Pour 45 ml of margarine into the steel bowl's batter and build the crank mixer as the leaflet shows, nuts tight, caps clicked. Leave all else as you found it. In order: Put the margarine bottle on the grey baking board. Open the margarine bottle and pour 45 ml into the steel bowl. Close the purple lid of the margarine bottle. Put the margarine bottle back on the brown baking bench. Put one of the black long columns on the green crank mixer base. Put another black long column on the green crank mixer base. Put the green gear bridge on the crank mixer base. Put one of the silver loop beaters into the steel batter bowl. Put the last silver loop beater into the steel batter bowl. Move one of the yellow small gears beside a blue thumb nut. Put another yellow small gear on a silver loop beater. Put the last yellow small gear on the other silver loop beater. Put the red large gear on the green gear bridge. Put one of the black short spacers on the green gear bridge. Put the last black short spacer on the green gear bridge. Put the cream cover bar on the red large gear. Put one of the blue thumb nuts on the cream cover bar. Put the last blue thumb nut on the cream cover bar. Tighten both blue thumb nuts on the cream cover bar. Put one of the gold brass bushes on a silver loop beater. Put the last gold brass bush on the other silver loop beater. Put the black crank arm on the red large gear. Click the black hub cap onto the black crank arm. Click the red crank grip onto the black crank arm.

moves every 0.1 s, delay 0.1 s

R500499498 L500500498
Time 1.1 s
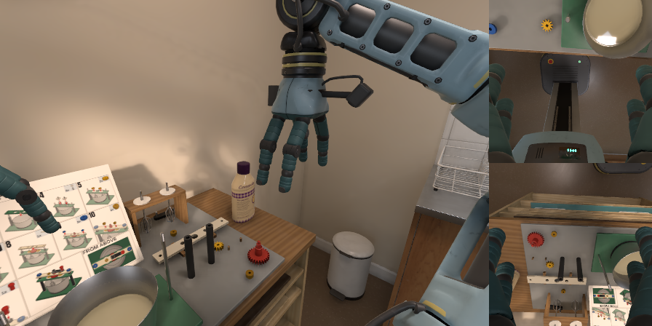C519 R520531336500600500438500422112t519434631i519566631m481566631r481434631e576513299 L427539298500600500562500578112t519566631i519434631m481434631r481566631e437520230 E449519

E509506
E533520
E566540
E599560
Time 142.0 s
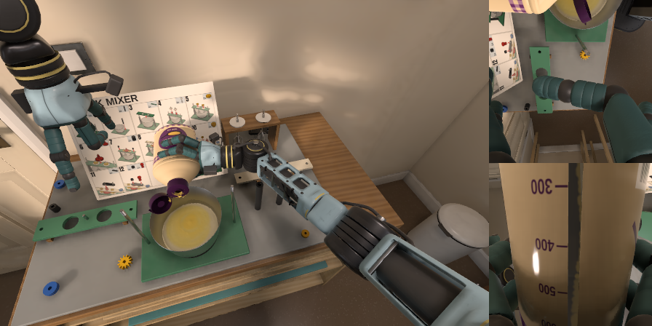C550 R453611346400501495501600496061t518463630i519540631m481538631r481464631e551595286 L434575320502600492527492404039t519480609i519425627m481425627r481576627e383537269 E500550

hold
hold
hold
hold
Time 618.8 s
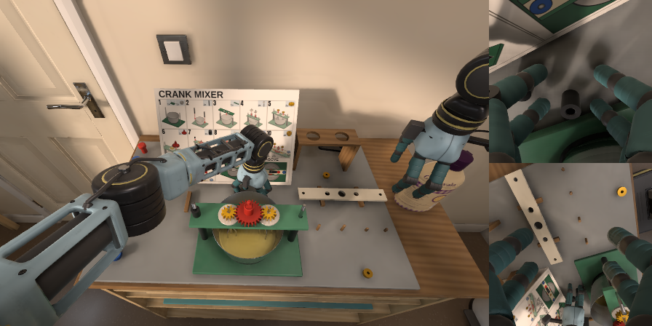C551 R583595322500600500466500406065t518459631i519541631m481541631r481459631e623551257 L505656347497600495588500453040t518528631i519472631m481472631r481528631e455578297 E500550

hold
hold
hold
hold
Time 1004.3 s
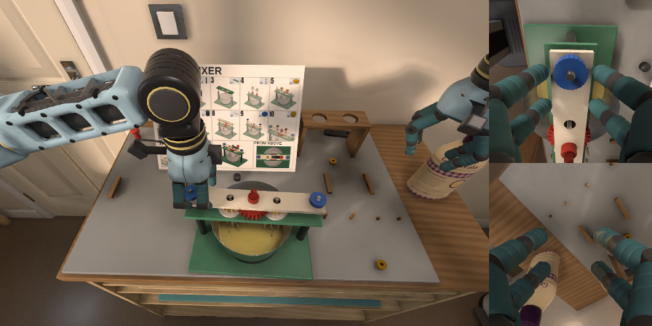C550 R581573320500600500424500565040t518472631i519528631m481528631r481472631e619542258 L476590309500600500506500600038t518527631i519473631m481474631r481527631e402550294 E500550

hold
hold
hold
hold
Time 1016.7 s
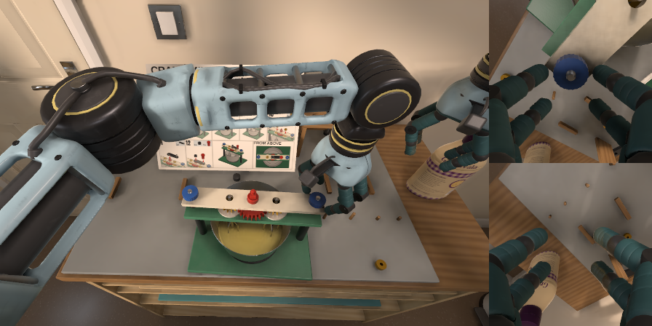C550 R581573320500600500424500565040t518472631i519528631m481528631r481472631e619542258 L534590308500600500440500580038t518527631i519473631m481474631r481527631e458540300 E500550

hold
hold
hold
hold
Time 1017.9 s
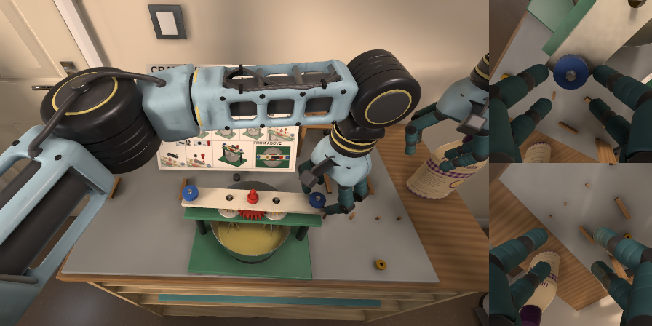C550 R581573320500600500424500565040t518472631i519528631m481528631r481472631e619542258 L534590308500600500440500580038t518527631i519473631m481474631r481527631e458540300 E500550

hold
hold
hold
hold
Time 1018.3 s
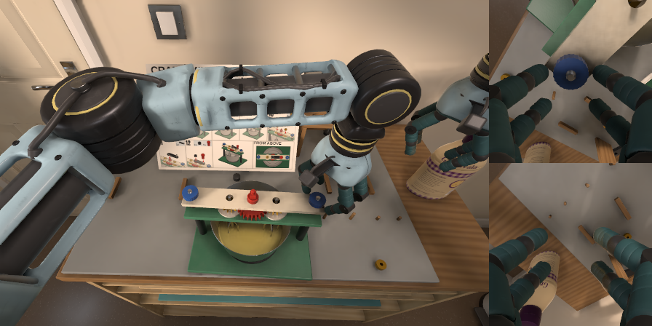C550 R581573320500600500424500565040t518472631i519528631m481528631r481472631e619542258 L534590308500600500440500580038t518527631i519473631m481474631r481527631e458540300 E500550

hold
hold
hold
hold
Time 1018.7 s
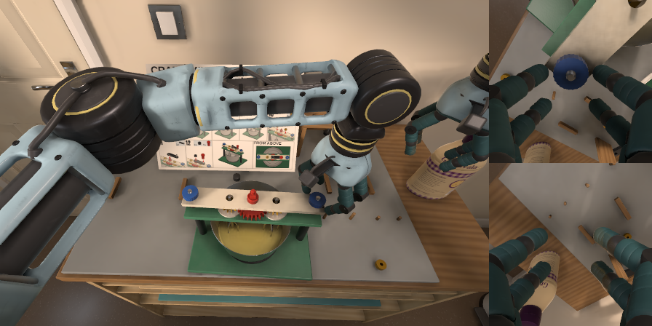C550 R581573320500600500424500565040t518472631i519528631m481528631r481472631e619542258 L534590308500600500440500580038t518527631i519473631m481474631r481527631e458540300 E500550

hold
hold
hold
hold
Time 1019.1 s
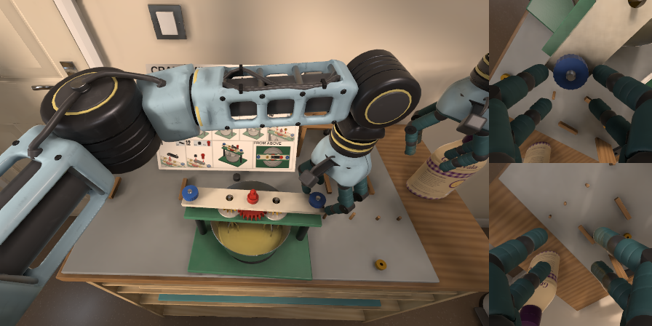C550 R581573320500600500424500565040t518472631i519528631m481528631r481472631e619542258 L534590308500600500440500580038t518527631i519473631m481474631r481527631e458540300 E500550

hold
hold
hold
hold
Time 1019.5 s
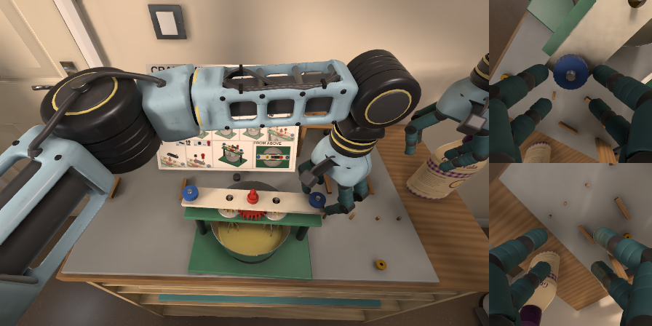C550 R581573320500600500424500565040t518472631i519528631m481528631r481472631e619542258 L534590308500600500440500580038t518527631i519473631m481474631r481527631e458540300 E500550

hold
hold
hold
hold
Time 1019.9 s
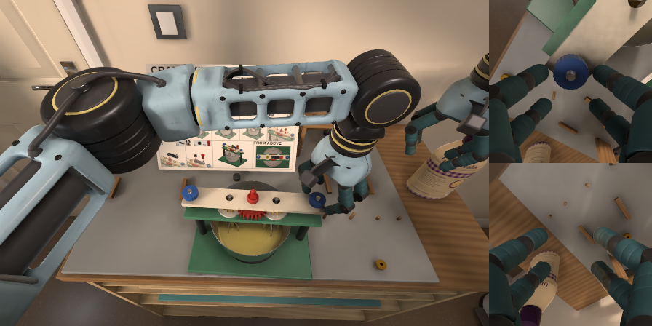C550 R581573320500600500424500565040t518472631i519528631m481528631r481472631e619542258 L534590308500600500440500580038t518527631i519473631m481474631r481527631e458540300 E500550

hold
hold
hold
hold
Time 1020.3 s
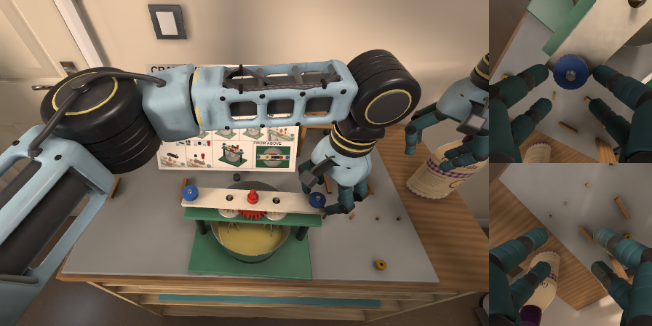C550 R581573320500600500424500565040t518472631i519528631m481528631r481472631e619542258 L534590308500600500440500580038t518527631i519473631m481474631r481527631e458540300 E500550

hold
hold
hold
hold
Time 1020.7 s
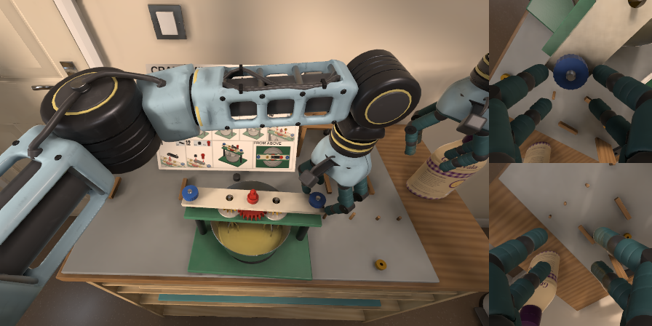C550 R581573320500600500424500565040t518472631i519528631m481528631r481472631e619542258 L534590308500600500440500580038t518527631i519473631m481474631r481527631e458540300 E500550

hold
hold
hold
hold
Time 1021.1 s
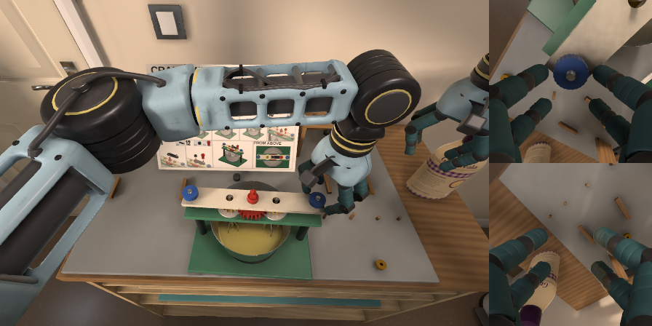C550 R581573320500600500424500565040t518472631i519528631m481528631r481472631e619542258 L534590308500600500440500580038t518527631i519473631m481474631r481527631e458540300 E500550

hold
hold
hold
hold
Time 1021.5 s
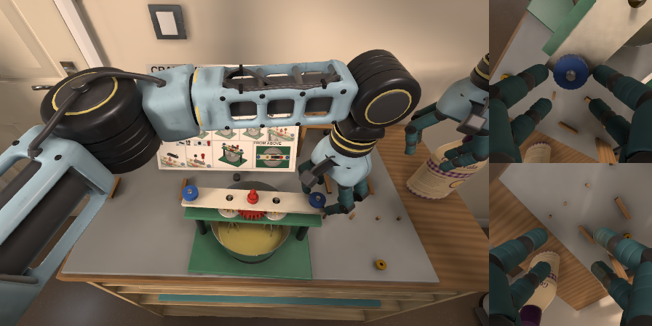C550 R581573320500600500424500565040t518472631i519528631m481528631r481472631e619542258 L534590308500600500440500580038t518527631i519473631m481474631r481527631e458540300 E500550

hold
L498500498
hold
hold
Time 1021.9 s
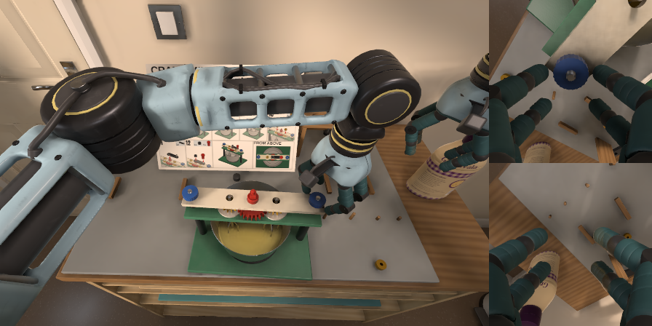C550 R581573320500600500424500565040t518472631i519528631m481528631r481472631e619542258 L534590308500600500440500580038t518527631i519473631m481474631r481527631e458540300 E500550

hold
L499499499
hold
hold
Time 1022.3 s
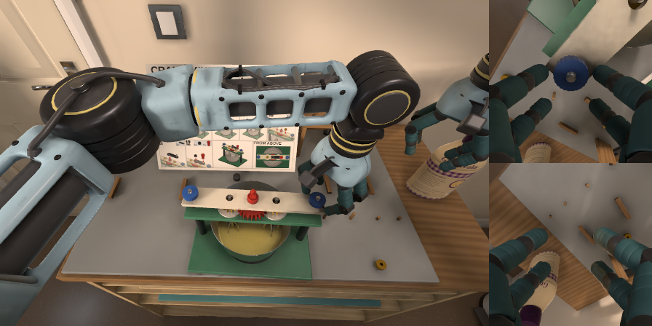C550 R581573320500600500424500565040t518472631i519528631m481528631r481472631e619542258 L534590308500600500440500580038t518527631i519473631m481474631r481527631e458540300 E500550

hold
hold
hold
hold
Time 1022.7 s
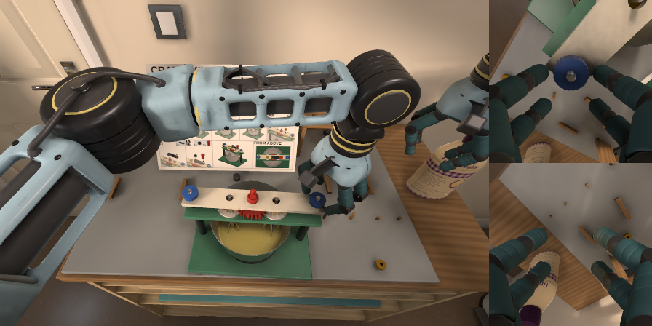C550 R581573320500600500424500565040t518472631i519528631m481528631r481472631e619542258 L534590308500600500440500580038t518527631i519473631m481474631r481527631e458540300 E500550

hold
hold
hold
hold
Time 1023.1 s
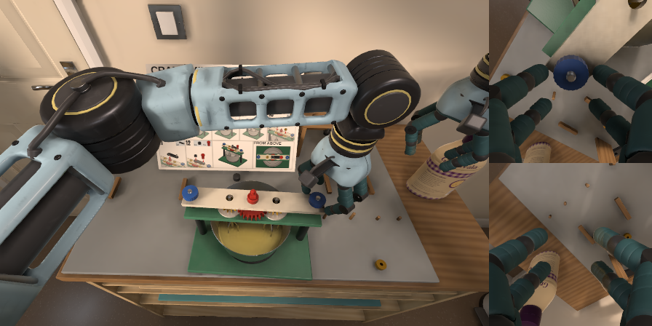C550 R581573320500600500424500565040t518472631i519528631m481528631r481472631e619542258 L534590308500600500440500580038t518527631i519473631m481474631r481527631e458540300 E500550

hold
hold
hold
hold
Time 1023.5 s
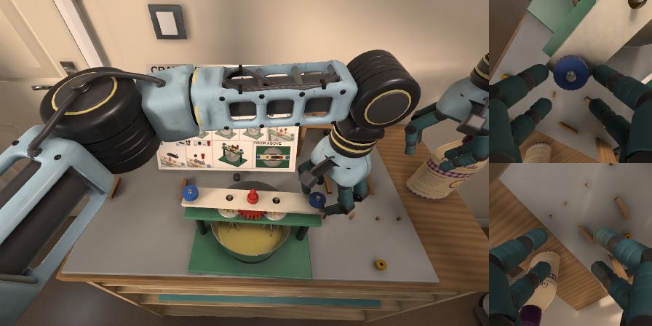C550 R581573320500600500424500565040t518472631i519528631m481528631r481472631e619542258 L534590308500600500440500580038t518527631i519473631m481474631r481527631e458540300 E500550

hold
hold
hold
hold
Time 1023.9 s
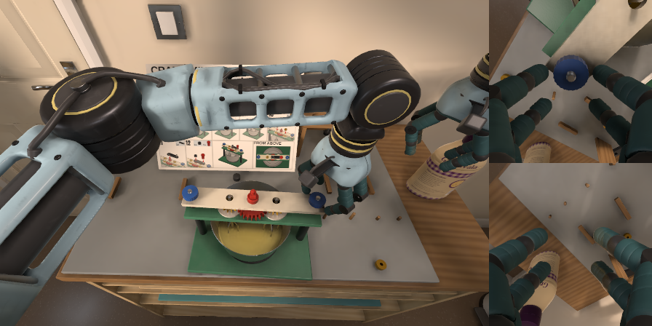C550 R581573320500600500424500565040t518472631i519528631m481528631r481472631e619542258 L534590308500600500440500580038t518527631i519473631m481474631r481527631e458540300 E500550

hold
hold
hold
hold
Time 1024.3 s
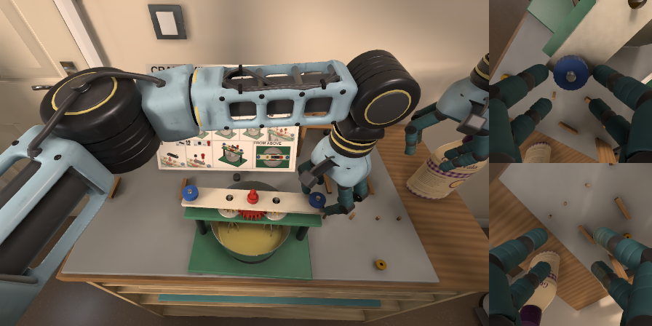C550 R581573320500600500424500565040t518472631i519528631m481528631r481472631e619542258 L534590308500600500440500580038t518527631i519473631m481474631r481527631e458540300 E500550

hold
hold
hold
hold
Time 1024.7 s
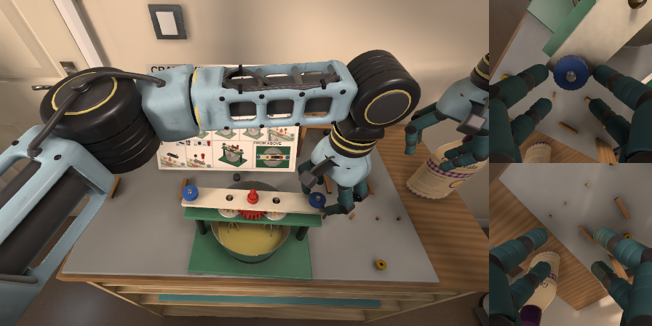C550 R581573320500600500424500565040t518472631i519528631m481528631r481472631e619542258 L534590308500600500440500580038t518527631i519473631m481474631r481527631e458540300 E500550

hold
hold
hold
hold
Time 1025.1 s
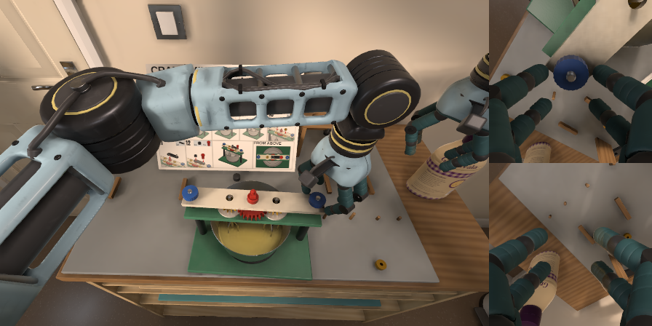C550 R581573320500600500424500565040t518472631i519528631m481528631r481472631e619542258 L534590308500600500440500580038t518527631i519473631m481474631r481527631e458540300 E500550

hold
Lt500488500i500511500m500512500r500488500
hold
Lt500492500i500511500
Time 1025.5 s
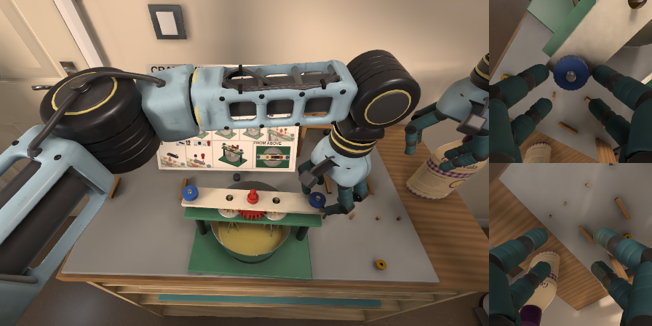C550 R581573320500600500424500565040t518472631i519528631m481528631r481472631e619542258 L534590308500600500440500580026t518521632i519479631m481481631r481519631e458540300 E500550

Lt500496498i500505498m500504498r500496498
Lt500491495i500514494m500509495r500491495
Lt500490495i500515494m500510495r500490495
Lt500492497i500512496m500506498r500494498
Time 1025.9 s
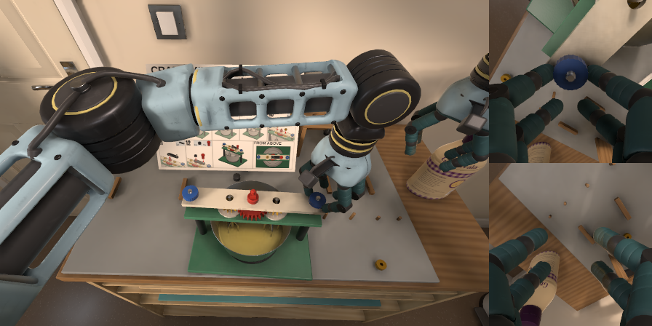C550 R581573320500600500424500565040t518472631i519528631m481528631r481472631e619542258 L534590308500600500441500580024t518520631i519480631m481490628r481510628e458540300 E500550

Lt500490497i500513495m500504499r500496499
Lt500489496i500516494m500503498r500497498
Lt501487496i500518493m500505497r500495497
Lt501486495i500520492m500507496r500493496
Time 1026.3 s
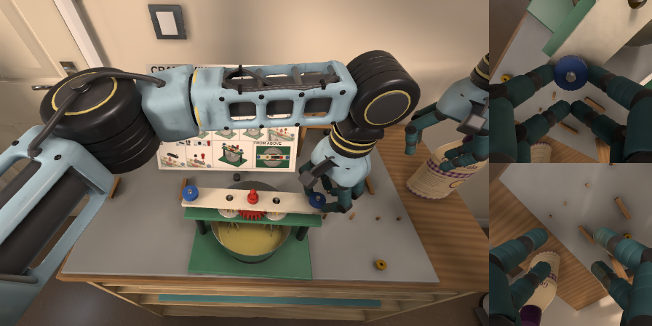C550 R581573320500600500424500565040t518472631i519528631m481528631r481472631e619542258 L534590308500600500441500580024t518520630i519480631m481493626r481507626e458540300 E500550

Lr500494497
Lt500486495
hold
L498498498
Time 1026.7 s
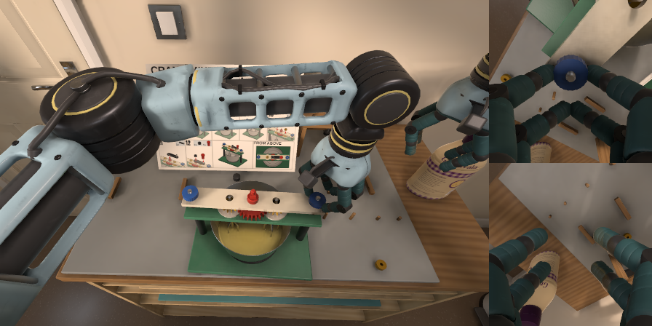C550 R581573320500600500424500565040t518472631i519528631m481528631r481472631e619542258 L534590308500600500441500581023t518520630i519480631m481494626r481506626e458540299 E500550

hold
hold
hold
hold
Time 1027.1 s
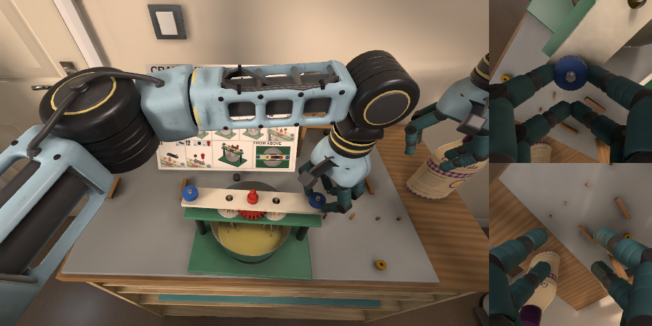C550 R581573320500600500424500565040t518472631i519528631m481528631r481472631e619542258 L534590308501600500441500581023t518520630i519480631m481494626r481506626e457540299 E500550

hold
hold
Lt500478490i500532483m500517490r500483490
Lt500466479i500547463m500532473r500468473
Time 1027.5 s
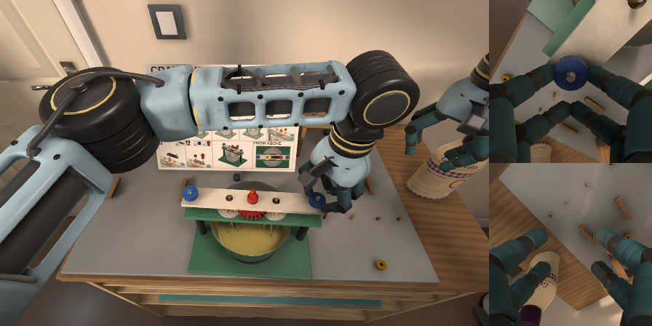C550 R580573320500600500424500565040t518472631i519528631m481528631r481472631e619542258 L534590308501600500441500581023t518519630i519480631m481494626r481506626e457540299 E500550

Lt501460472i500552451m500537462r500462462
Li500551450m500537462
Lt501460473i500553449m500538461r500462461
hold
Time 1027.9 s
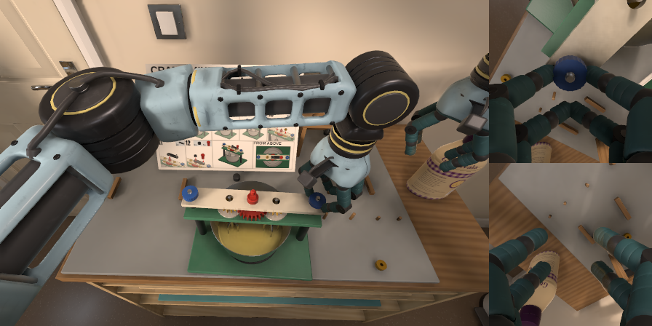C550 R581573320500600500424500565040t518472631i519528631m481528631r481472631e619542257 L534590308501600500441500581021t519518630i519481630m481496625r481504625e457540299 E500550

hold
hold
hold
hold
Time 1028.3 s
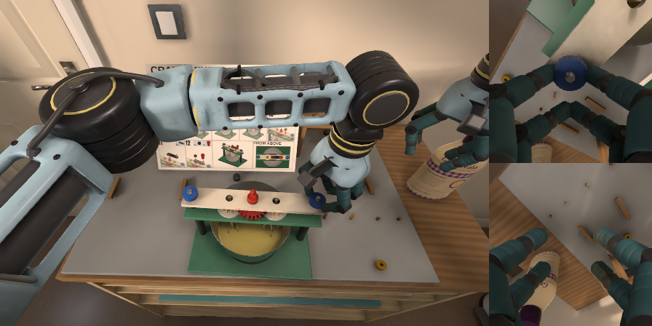C550 R580573319500600500424500565040t518472631i519528631m481528631r481472631e619542257 L534590308501600500441500581021t518518630i519481630m481496625r481504625e457540299 E500550

hold
hold
hold
hold
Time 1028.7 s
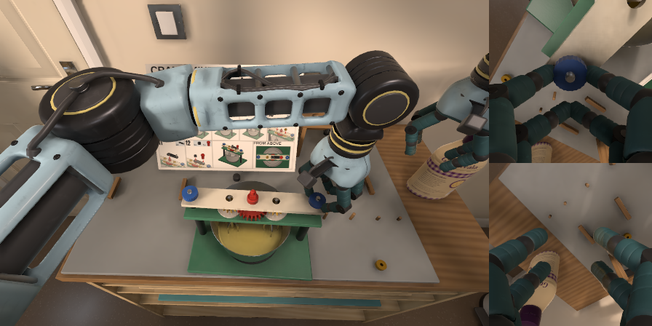C550 R580573319500600500424500565040t518472631i519528631m481528631r481472631e619542257 L534590308501600500441500581021t518518630i519481630m481496625r481504625e457540299 E500550

hold
hold
L499498497500505500500
L500498496500513500500
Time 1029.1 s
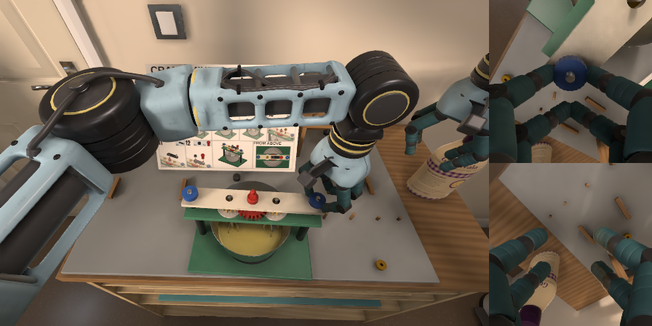C550 R580573319500600500424500565040t518472631i519528631m481528631r481472631e619542257 L534590308501600500442500581021t518518630i519481630m481496625r481504625e457540299 E500550

L500498495500518500500
L500498495500520500500
L499498495500520501500
L499498495500519501500e503496498
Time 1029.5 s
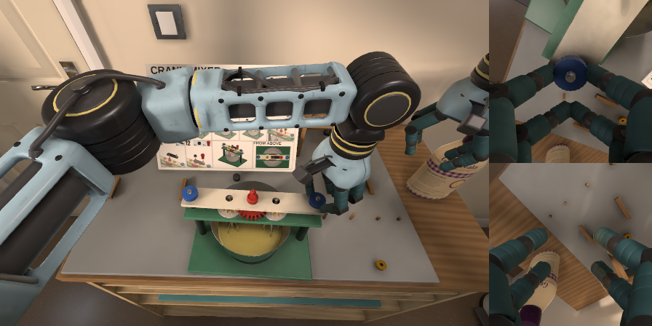C550 R580573319500600500424500565040t518472631i519528631m481528631r481472631e619542257 L535590307501600500463500593020t520518629i519482630m481496625r481504625e458541299 E500550

L499498497500514500500e503497499
hold
L499498498
Lt497460473i500551448
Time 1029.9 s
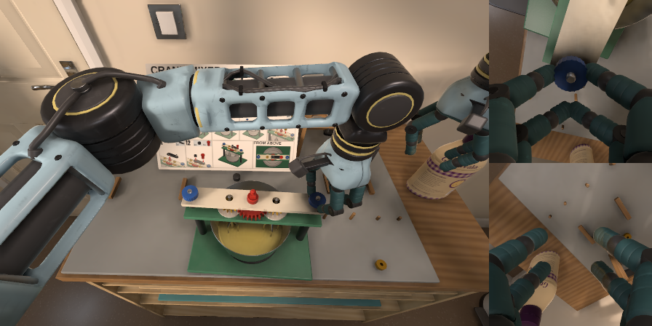C550 R580573320500600500424500565040t518472631i519528631m481528631r481472631e619542258 L535590306501600500474501596020t521518629i519482630m481496625r481504625e458540299 E500550

hold
hold
hold
hold
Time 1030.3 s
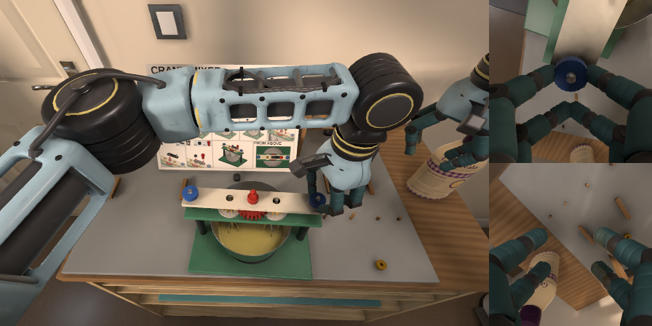C550 R581573320500600500424500565040t518472631i519528631m481528631r481472631e619542258 L535590306501600500473501596020t519518630i519482630m481496625r481504625e458540299 E500550

hold
hold
hold
hold
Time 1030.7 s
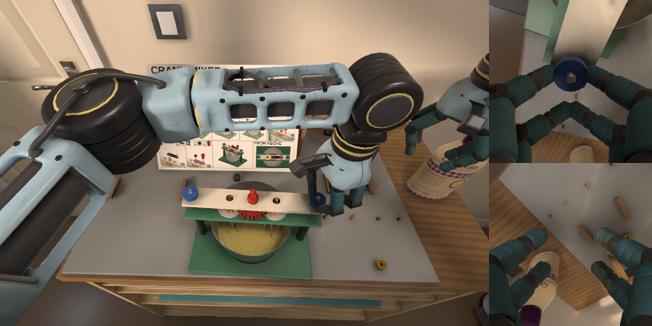C550 R581573320500600500424500565040t518472631i519528631m481528631r481472631e619542258 L535590306501600500473501596020t519518630i519482630m481496625r481504625e458540299 E500550

hold
hold
L499498498500503500500
L499498498500508500500
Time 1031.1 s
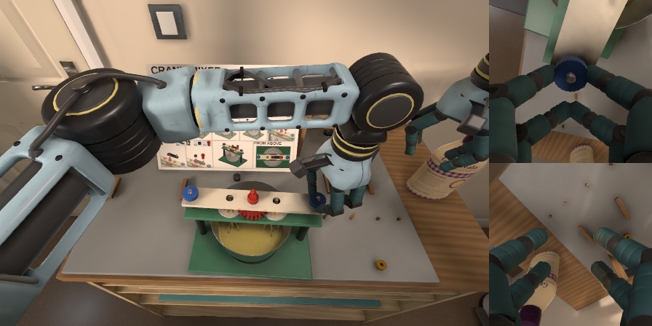C550 R581573320500600500424500565040t518472631i519528631m481528631r481472631e619542258 L535590306501600500474501596020t519518630i519482630m481496625r481504625e458540299 E500550

L499498497500514500500
L499498496500518501500
L499498496500519501500t500460474i501552447
L499498497500514500500
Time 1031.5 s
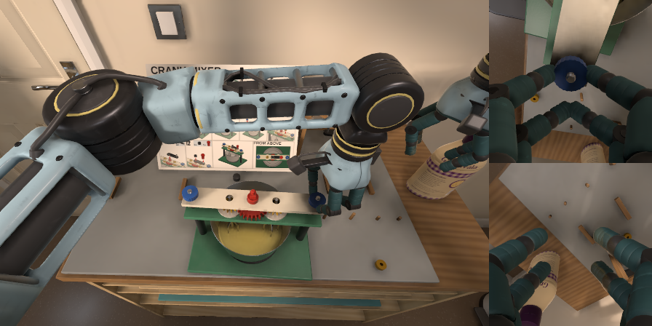C550 R581573320500600500424500565040t518472631i519528631m481528631r481472631e619542258 L535590306500600499490501599021t520518630i519482630m481496625r481504625e458541299 E500550

hold
hold
hold
Lt496460474i501552447
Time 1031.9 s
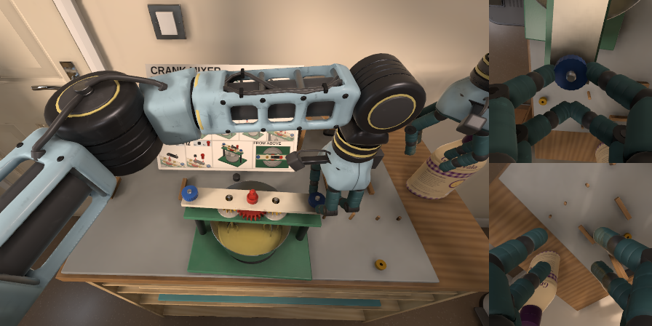C550 R580573320500600500424500565040t518472631i519528631m481528631r481472631e619542258 L535590305501600499495501600020t521518630i519482630m481496625r481504625e458541300 E500550

Li501552447
Li501552447
Li502552447
Lt500460472i500551450
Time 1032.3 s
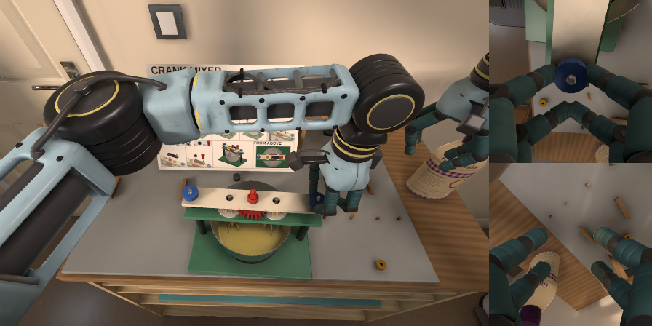C550 R579573320501600500424500565040t518472631i519528631m481528631r481472631e619542258 L533590305501600499496501600017t517517629i519483630m481496625r481504625e458541300 E500550

hold
hold
hold
hold
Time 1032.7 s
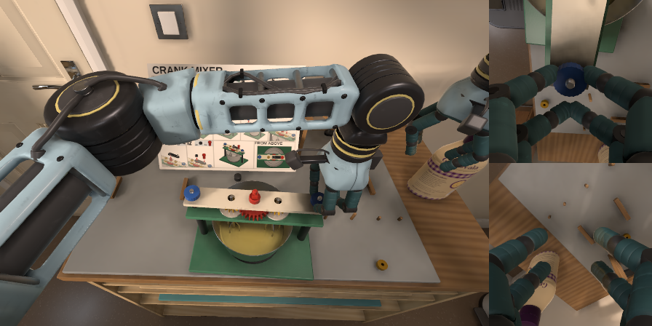C550 R581573320501600500424500565040t518472631i519528631m481528631r481472631e620542258 L535590305500600499497501600017t518517629i519483630m481496625r481504625e459541300 E500550

L501500499500500500500
hold
hold
hold
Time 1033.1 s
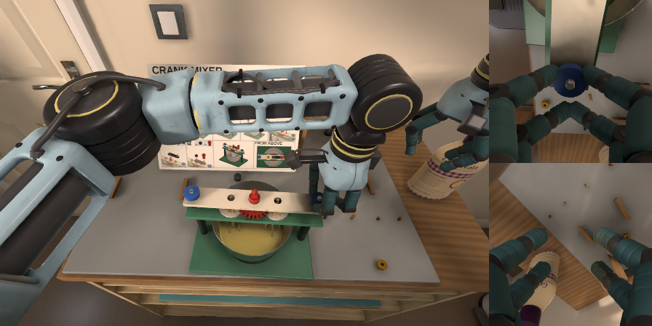C550 R581573320500600500424500565040t518472631i519528631m481528631r481472631e620542258 L534590305500600499497501600017t518516629i519483630m481496625r481504625e459541300 E500550

Lt500465477i500549457m500536466r500464466
Lt500482492i500528486m500519488r500481488
Lt500501500i500499500m500499500r500501500
Lt500503500i500497500m500496500r500504500
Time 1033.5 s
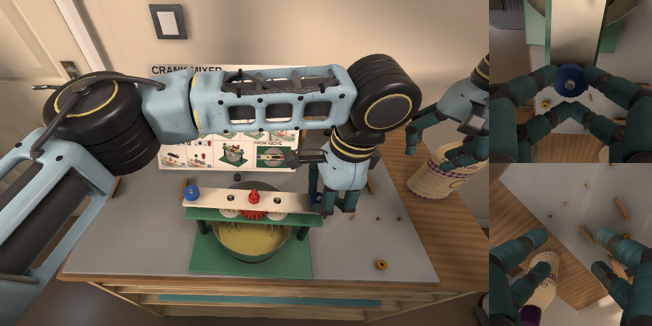C550 R581573320500600500424500565040t518472631i519528631m481528631r481472631e620542258 L534590305500600499497501600020t519517629i519482630m481495626r481506626e458541300 E500550

Lt500504500i500496500m500494500r500506500
Lt500508500i500493500m500486502r500514502
Lt500509501i500492500m500484504r500516504
Lt500506501m500486504r500514504
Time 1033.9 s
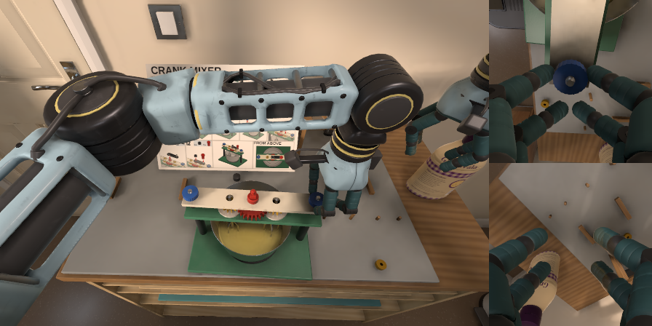C550 R581573320500600500424500565040t518472631i519528631m481528631r481472631e619542258 L535590305500600499497501600032t519524630i519476630m481486627r481515627e458541300 E500550

Lt500501501i500498500m500491503r500509503
Lm500494502r500505502
Lr500503501
Li500501501m500499501
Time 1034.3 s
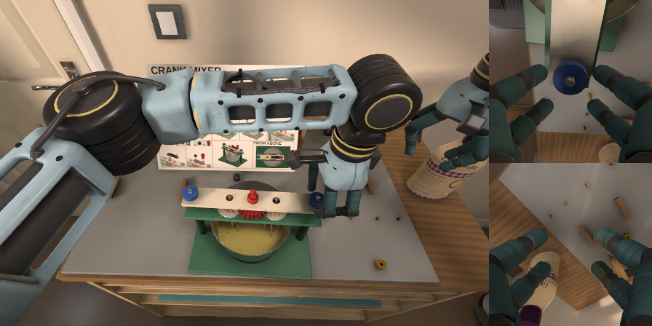C550 R581573320500600500424500565040t518472631i519528631m481528631r481472631e619542258 L534590305500600499497501600038t519527631i519472630m481474631r481526631e458541300 E500550

hold
hold
hold
hold
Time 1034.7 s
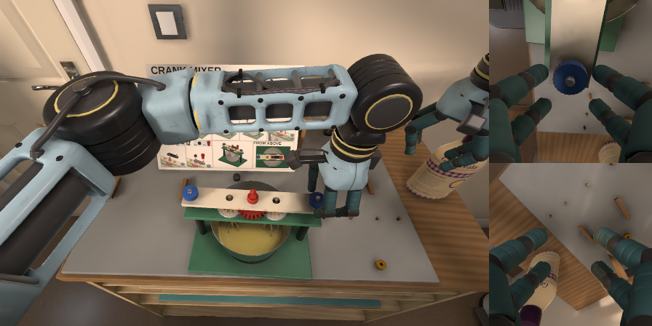C550 R580573320500600500424500565040t518472631i519528631m481528631r481472631e619542258 L534590305500600499497501600038t519527631i519473631m481473631r481527631e458541300 E500550

hold
L498500499501500500500
hold
hold
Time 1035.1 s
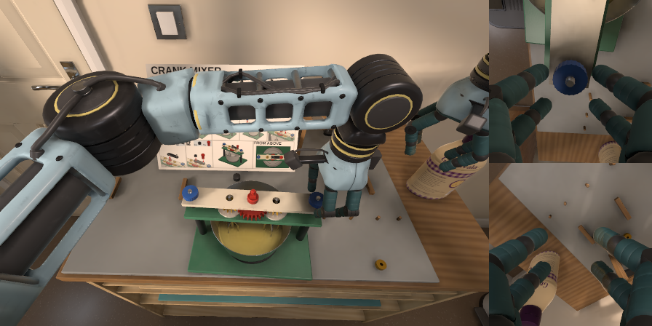C550 R581573320500600500424500565040t518472631i519528631m481528631r481472631e619542258 L534590306500600500497500600038t519527631i519473631m481473631r481527631e457541300 E500550

L499499499
hold
hold
hold
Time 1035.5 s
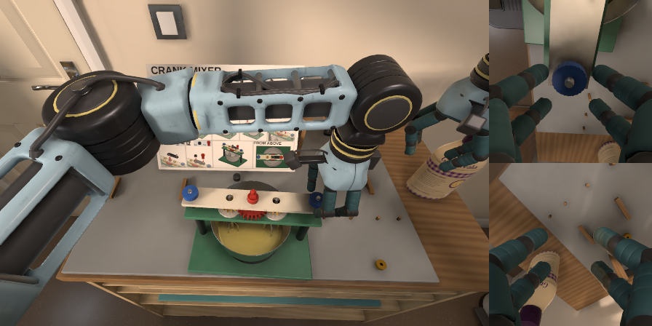C550 R581573320500600500424500565040t518472631i519528631m481528631r481472631e619542258 L534590306500600500497500600038t519527631i519473631m481473631r481527631e458541300 E500550

hold
hold
hold
hold
